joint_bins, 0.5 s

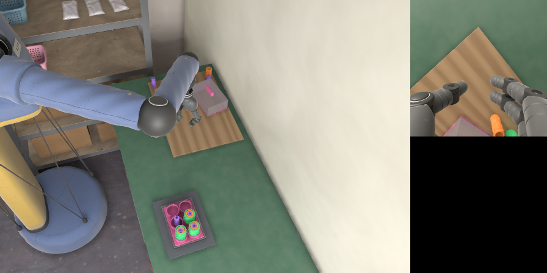R joints 92 43 -112 103 -70 -3 17, 733 -264 986, -1 0 -100, -68 73 0, 40, tips 0 -32 176, 15 30 178, -15 31 178. Torso joints 890. Camera 335 -1280 2363, 26 53 -81, 92 -38 5

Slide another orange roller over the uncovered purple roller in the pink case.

121 87 136 98 126 133 142 67 128 128 128 128 128 128 128 128 128 133
